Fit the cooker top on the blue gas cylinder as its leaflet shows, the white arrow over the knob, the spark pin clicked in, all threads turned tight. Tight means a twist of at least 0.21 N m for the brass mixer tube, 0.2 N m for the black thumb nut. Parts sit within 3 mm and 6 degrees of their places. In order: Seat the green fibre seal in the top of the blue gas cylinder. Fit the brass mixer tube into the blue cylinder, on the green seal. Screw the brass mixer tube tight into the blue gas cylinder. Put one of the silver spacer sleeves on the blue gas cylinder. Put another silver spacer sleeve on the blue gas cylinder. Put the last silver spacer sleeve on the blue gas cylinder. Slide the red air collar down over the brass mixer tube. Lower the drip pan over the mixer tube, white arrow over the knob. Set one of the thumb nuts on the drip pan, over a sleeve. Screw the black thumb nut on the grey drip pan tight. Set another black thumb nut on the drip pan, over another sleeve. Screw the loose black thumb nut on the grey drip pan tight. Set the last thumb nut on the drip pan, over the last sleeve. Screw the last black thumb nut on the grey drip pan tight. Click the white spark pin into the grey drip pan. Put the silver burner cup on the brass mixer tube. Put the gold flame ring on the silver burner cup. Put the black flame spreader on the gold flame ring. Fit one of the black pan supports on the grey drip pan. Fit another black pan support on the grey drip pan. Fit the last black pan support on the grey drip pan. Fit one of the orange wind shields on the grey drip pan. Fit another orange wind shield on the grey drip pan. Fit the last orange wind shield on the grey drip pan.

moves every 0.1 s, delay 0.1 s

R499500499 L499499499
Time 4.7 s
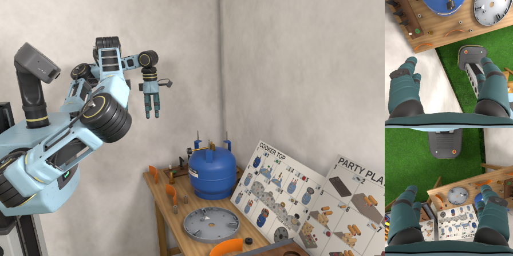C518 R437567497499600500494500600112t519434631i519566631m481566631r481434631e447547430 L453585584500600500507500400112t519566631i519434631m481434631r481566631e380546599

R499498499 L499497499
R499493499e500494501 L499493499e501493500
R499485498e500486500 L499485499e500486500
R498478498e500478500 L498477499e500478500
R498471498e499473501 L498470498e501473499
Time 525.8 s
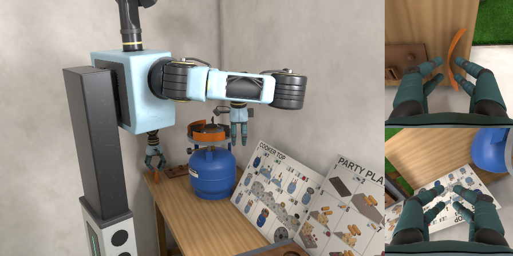C518 R537603532500600505509495599015t519484631i519515631m481515631r481485631e559542455 L442675633500600500406500465020t519518631i519482631m481482631r481518631e408553622

hold
hold
hold
Lt500496500i500506500m500505500r500496500
hold
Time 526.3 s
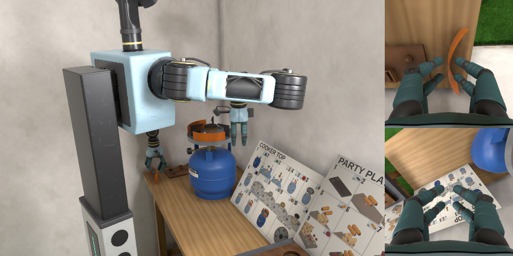C518 R537603532500600505509495599015t519484631i519515631m481515631r481485631e559542455 L442676633500600500406500465020t519518631i519482631m481482631r481518631e408553622

Lt500496500i500506500m500505500r500496500
Lt500496500i500506500m500505500r500496500
Lt500496500i500506500m500505500r500496500
Lt500496500i500506500m500505500r500496500
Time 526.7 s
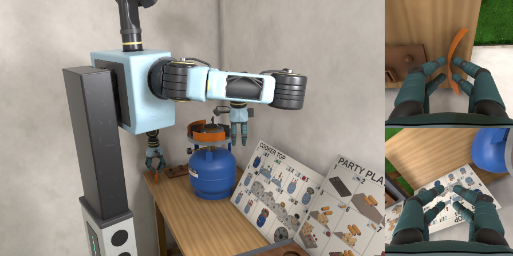C518 R537603532500600505509495599015t519484631i519515631m481515631r481485631e559542455 L442676633500600500406500465009t519513631i519488631m481487631r481514631e408553622

Lt500496501i500506500m500505500r500496501
Lt500496501m500505500r500496501
Lt500497500i500501499m500504500r500495500
L500496499i500504498m500502499r500498499
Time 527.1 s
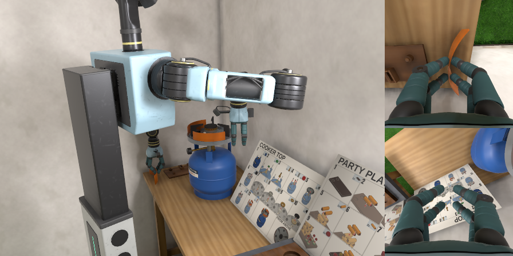C518 R537603532500600505509495599015t519484631i519515631m481515631r481485631e559542455 L442676633500600500406500465000t519509632i519493632m481493632r481510632e408553622

L500491499t500492496i500513494m500510495r500489495
L500480499t500487493i500522488m500519489r500481489
L500469498t500484491i500526485m500524486r500476486
L499455499
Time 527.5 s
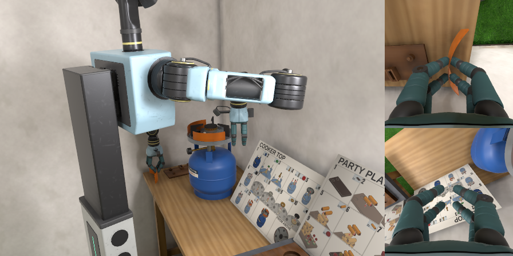C518 R537603532500600505509495599015t519484631i519515631m481515631r481485631e559542455 L442674633500600500406500465000t519508631i519494631m481494631r481508631e406552622

L499443498m500522487r500478488
L499431499
L500422499
L500418499
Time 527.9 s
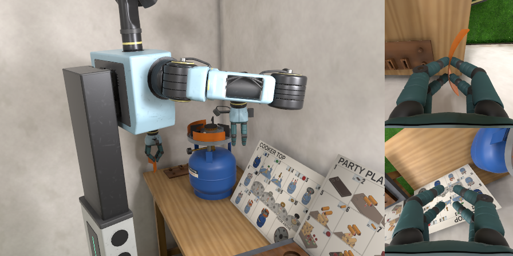C518 R537603532500600505509495599015t519484631i519515631m481515631r481485631e559542455 L442654633500600500406500465000t519507631i519495631m481495631r481507631e390540618

L501416498
L504416497
L508417496
L517420492
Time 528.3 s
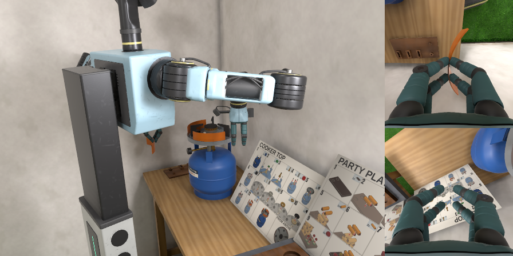C518 R537603532500600505509495599015t519484631i519515631m481515631r481485631e559542455 L443630633500600501406500465000t519507630i519495631m481495631r481507631e380535612

L528424489
L542432484
L553441481
L563453477
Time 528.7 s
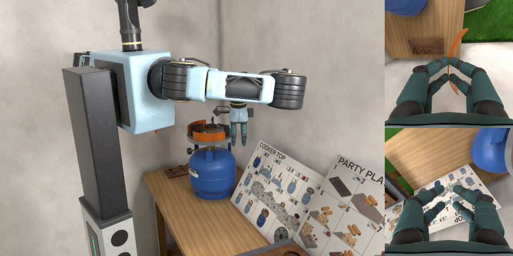C518 R537603532500600505509495599015t519484631i519515631m481515631r481485631e559542455 L453602630500600501406500465000t519507630i519495631m481495631r481507631e381534613

L570464474
Re500500501 L575473472e573497530
L577478471e579494524
L577481471e581490516
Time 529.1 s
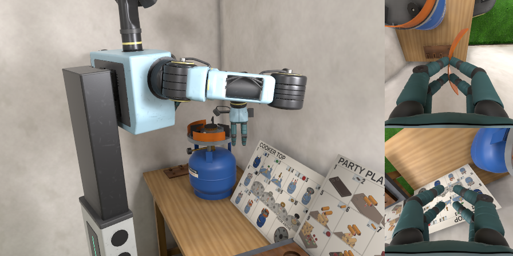C518 R537603532500600505509495599015t519484631i519515631m481515631r481485631e559542456 L476591623499600500406499465000t519507630i519495631m481495631r481507631e403533624

L577482471e583492508
L577483471e581493500
L578484471e581495492
L578489471e580496484
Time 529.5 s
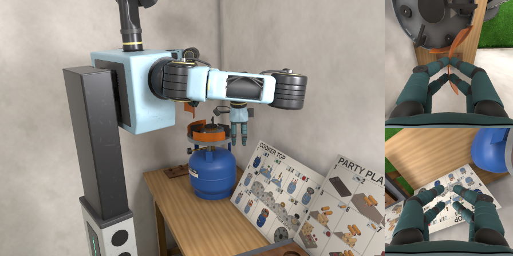C518 R537603532500600505509495599015t519484631i519515631m481515631r481485631e559542455 L502585615499600500407499465000t519507630i519495631m481495631r481507631e430531626

L578496471e578497476
L572510473
L564523476
L548534483
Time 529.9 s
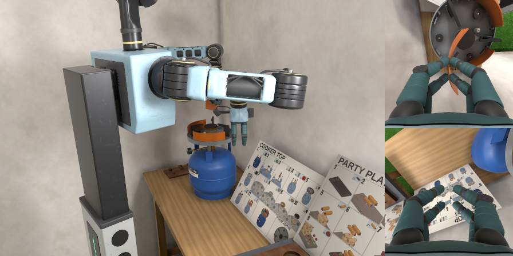C518 R537603531500600505509495599015t519484631i519515631m481515631r481485631e559542455 L527585607498600500407498465000t519507630i519495631m481494631r481507631e454531618

L531540489
L516536494
L506529498t500486493m500522486
L501518500
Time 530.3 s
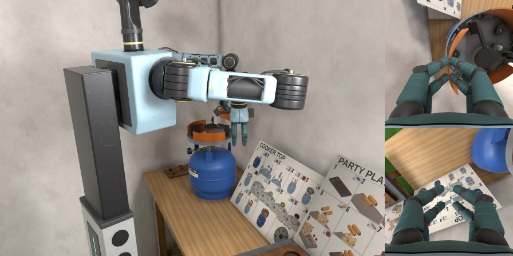C518 R538603531500600505509495599015t519484631i519515631m481515631r481485631e559542455 L538596603499600500406499465000t519507630i519495631m481494631r481507631e463537613

hold
hold
hold
hold
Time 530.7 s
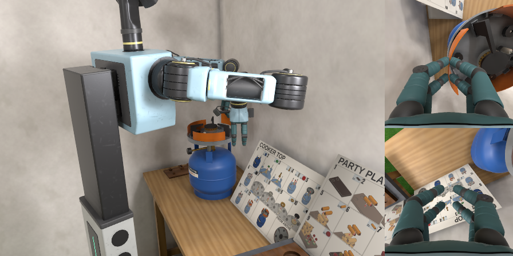C518 R537603531500600505509495599015t519484631i519515631m481515631r481485631e559542455 L539600603500600500406500465000t518507630i519495631m481495630r481507631e463538613

hold
hold
hold
hold
L498499500
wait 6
L498504500
L497508500499500499500i500525484
L496511500499499498500
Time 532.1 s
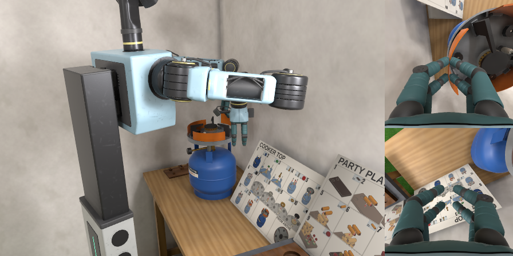C518 R537603531500600505509495599015t519484631i519515631m481515631r481485631e559542455 L538600604500600500406500465000t518507630i519495631m481495630r481507631e462538613

L496511500
L496509500499499498500
L497506500
L499503500
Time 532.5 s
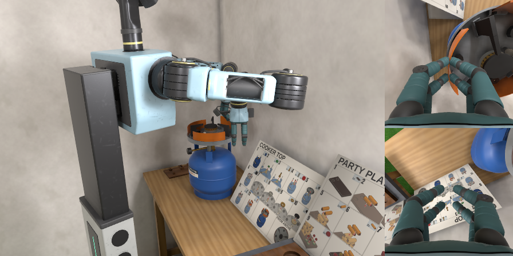C518 R537603531500600505509495599015t519484631i519515631m481515631r481485631e559542455 L537604604502600499407501464000t518507630i519495631m481495630r481507631e460540614

L500501500500500500500
L501501500
L501502500
L501503500
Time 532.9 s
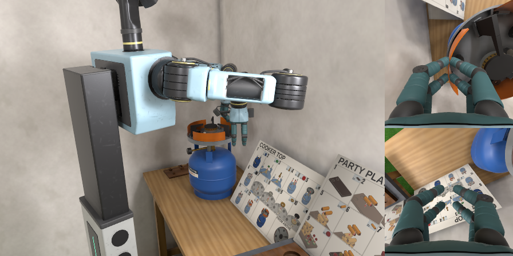C518 R537603531500600506509495599015t519484631i519515631m481515631r481485631e559542455 L538605604502600498407501464000t518507630i519495631m481495630r481507631e461540614

L500504500
L499506499e503499498
L498507499
L498508498
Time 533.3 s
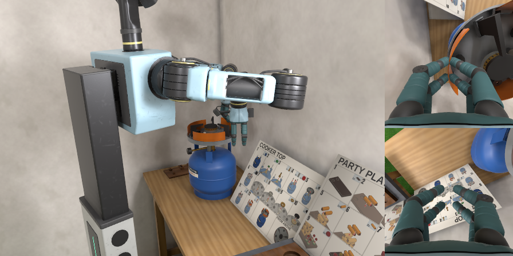C518 R537603531500600505509495599015t519484631i519515631m481515631r481485631e559542455 L538605604502600498407501464000t518507630i519495631m481494631r481507631e461540614

L498509498
Lt501487494i499525485m499523486r499479487
hold
hold
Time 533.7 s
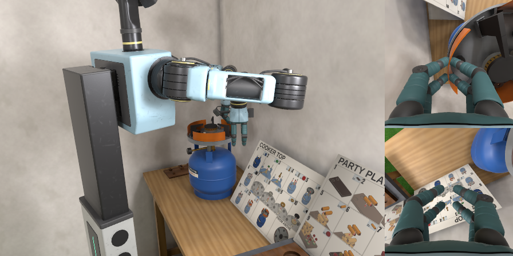C518 R537603531500600505509495599015t519484631i519515631m481515631r481485631e559542455 L538607604503600498407502464000t519507630i519495631m481494631r481507630e461540614

hold
L498501499
L498499500500500500500
L499499500500499500500
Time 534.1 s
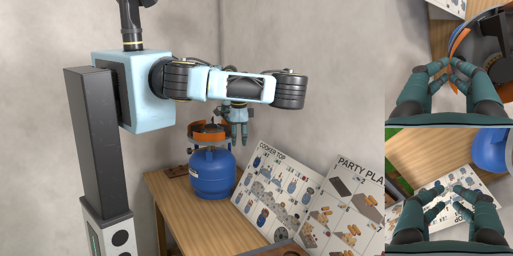C518 R537603531500600505509495599015t519484631i519515631m481515631r481485631e559542455 L538607604503600498407502464000t519507630i519495631m481494631r481507630e461540614

L498499501500498500500
L498499502501497500500
L497500503501497500500
L498501501503498500500
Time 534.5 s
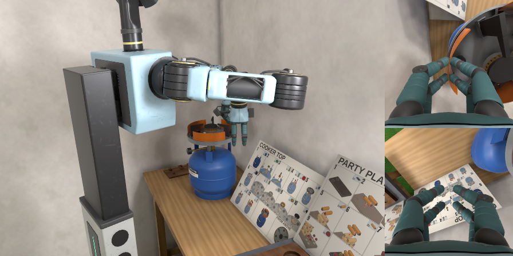C518 R537603531500600506509495599015t519484631i519515631m481515631r481485631e559542455 L538607605503600497407501462000t519507630i519495631m481494631r481507630e461540614

L498502499504499500500
L499501497506499500500
L499501497506500500500
L499501497505500500500
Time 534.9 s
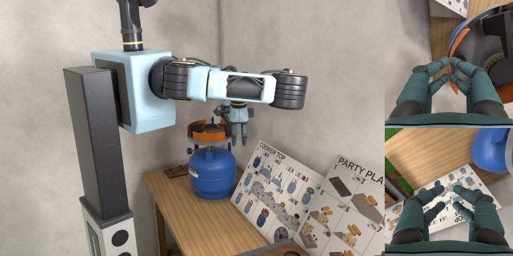C518 R537603531500600505509495599015t519484631i519515631m481515631r481485631e559542455 L538607605502600502408503460000t519507630i519495631m481494631r481507630e461540614

L498502498
hold
hold
hold
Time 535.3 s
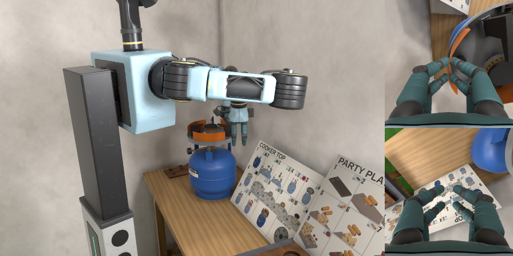C518 R537603531500600506509495599015t519484631i519515631m481515631r481485631e559542455 L538607604502600505408504460000t519507630i519495631m481494631r481507630e462540614

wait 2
Lt500493497i500513493m500513494r500489495
Lt500499500i500499500m500501500r500501500
Lt500502500i500498500m500498500r500502500
L499500499t500504500i500496500m500496500r500504500
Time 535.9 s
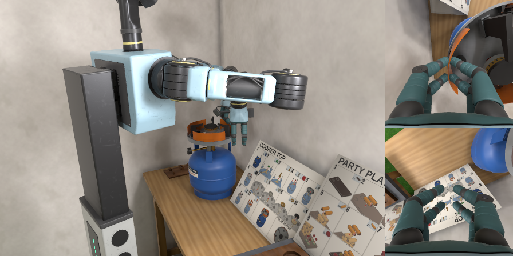C518 R537603531500600506509495599015t519484631i519515631m481515631r481485631e559542455 L538607604502600505408504460000t519509631i519493631m481493631r481509631e462540614

L499494499t500507500i500491500m500493500r500506500
L498484499t500507500m500492499r500507500
L494475498t500503500i500494500m500495500r500504500
L487468496
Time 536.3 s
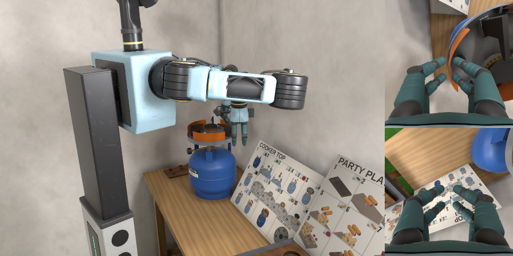C518 R538603531500600505509495599015t519484631i519515631m481515631r481485631e559542455 L538605604502600505408504460013t519515631i519486631m481486631r481514631e462539614

L474462493
L461457490
L449454487e462477521
L442454485
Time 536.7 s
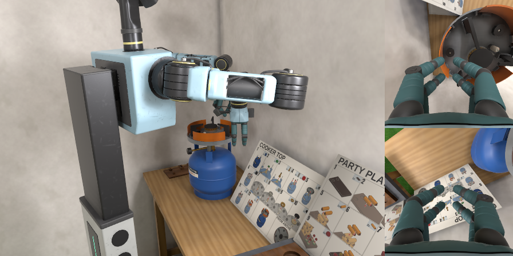C518 R537603531500600506509495599015t519484631i519515631m481515631r481485631e559542455 L530593602503600506408505460014t519515631i519484631m481485631r481515631e455535618

L444459485
L451466486
L463478489
L474489492
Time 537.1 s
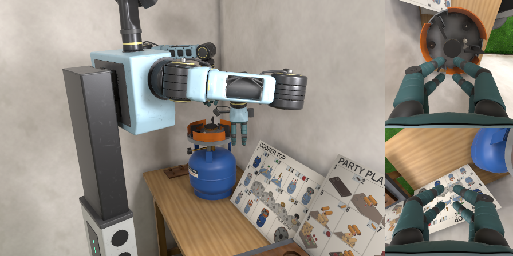C518 R537603531500600506509495599015t519484631i519515631m481515631r481485631e559542455 L511579596504600506408506460014t519515631i519484631m481485631r481515631e440528624

L485496495
hold
hold
L498500499
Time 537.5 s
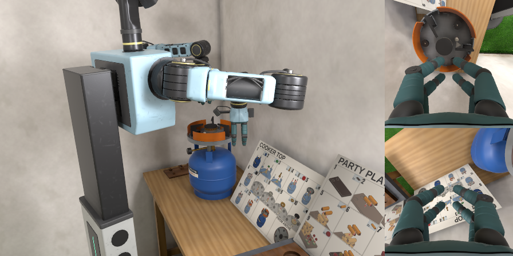C518 R537603532500600505509495599015t519484631i519515631m481515631r481485631e559542455 L508578595503600505408505460014t519515631i519484631m481485631r481515631e437527624

hold
hold
hold
hold
